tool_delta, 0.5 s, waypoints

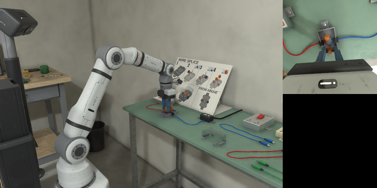R 125 492 1257, 1 100 1, 49 0 -87, 28. Base. Camera 534, -1 31 95, 100 3 0

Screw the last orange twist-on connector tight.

R500501500500500498483 B500500500
